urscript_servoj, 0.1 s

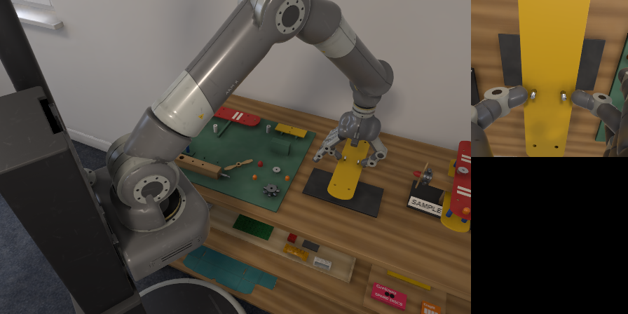R joints 5 42 2 91 -18 55 -136, 665 -50 905, 1 -3 -100, -51 86 -3, 56, tips 0 -41 163, 30 99 175, 0 39 165, -30 95 177. Torso joints 772. Base. Camera -50 -518 1636, 40 63 -67, 84 -55 -2
servoj([0.0938, 0.7347, 0.0326, 1.5809, -0.3175, 0.9556, -2.3807])
rq_move(161)
set_thumb([0.000, -0.041, 0.163])
set_index([0.030, 0.099, 0.175])
set_middle([0.000, 0.039, 0.165])
set_ring([-0.030, 0.095, 0.177])
set_torso([0.772])
set_base([0.000, 0.000, 0.0000])

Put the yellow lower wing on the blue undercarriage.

servoj([0.0966, 0.7550, 0.0344, 1.5848, -0.3122, 0.9263, -2.3708])
rq_move(186)
set_thumb([0.000, -0.033, 0.161])
set_middle([0.000, 0.027, 0.161])
